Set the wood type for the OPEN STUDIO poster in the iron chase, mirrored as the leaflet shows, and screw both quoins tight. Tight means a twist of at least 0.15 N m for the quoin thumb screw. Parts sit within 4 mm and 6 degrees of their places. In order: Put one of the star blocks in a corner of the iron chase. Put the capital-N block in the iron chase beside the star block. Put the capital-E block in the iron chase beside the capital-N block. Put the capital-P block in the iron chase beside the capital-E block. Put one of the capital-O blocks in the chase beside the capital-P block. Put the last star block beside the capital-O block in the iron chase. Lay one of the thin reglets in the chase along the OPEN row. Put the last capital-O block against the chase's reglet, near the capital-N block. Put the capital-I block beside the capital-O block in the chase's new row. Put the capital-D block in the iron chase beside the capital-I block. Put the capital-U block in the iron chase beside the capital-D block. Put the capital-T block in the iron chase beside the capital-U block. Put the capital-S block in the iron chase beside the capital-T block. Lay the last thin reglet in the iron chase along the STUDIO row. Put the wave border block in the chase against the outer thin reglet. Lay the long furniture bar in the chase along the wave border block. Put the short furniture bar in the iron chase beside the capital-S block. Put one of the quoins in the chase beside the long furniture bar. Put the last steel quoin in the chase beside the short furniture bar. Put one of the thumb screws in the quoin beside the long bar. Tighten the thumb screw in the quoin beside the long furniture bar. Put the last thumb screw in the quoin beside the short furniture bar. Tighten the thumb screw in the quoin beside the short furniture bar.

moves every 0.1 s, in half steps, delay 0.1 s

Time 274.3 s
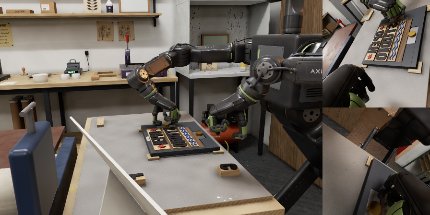C515 R505588510500600498599500514021t517522607i517572608m506544574r490540566l478539559e522523564 L543569427500600500582500443021t516478607i517429608m506456574r490460566l479461559e623517367

R501498504504414503500
R499496504502438502500
R501500504502468502500
hold
hold
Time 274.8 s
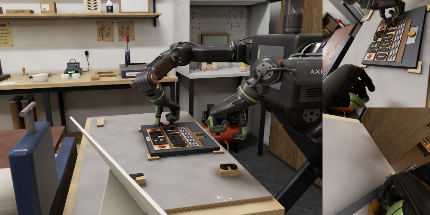C515 R505588510500600500576500565021t517522607i517572608m506544574r490540566l478539559e521521554 L543569427500600500582500443021t516478607i517429608m506456574r490460566l479461559e623517367

R500498502
Rt501509500i501490500
R502500502500502500500t500503500i500498499
Rt500500499i500497500
R502500502500502500500t500505500i500497500
R502500502500504500500t500500499i501494499m500500499r500500499
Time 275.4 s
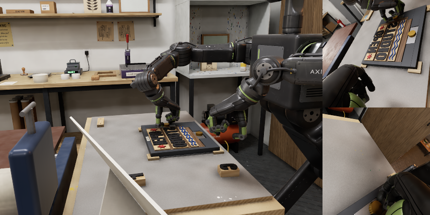C515 R505588510500600500576500565015t517526606i517568608m506544574r490540566l478539559e521521553 L543569427500600500582500443021t516478607i517429608m506456574r490460566l479461559e623517367

Rt500499500i500497500m500499500r500501500
R502498502498512500500t500500499i500498499
R502498502498532500500t501505498i501495497m500500498r500500498l501500498
R500498502500558500500t501509497i502492496m500500497r500500497e500508520
R500500502500584500500m500500497r500500497l501501497
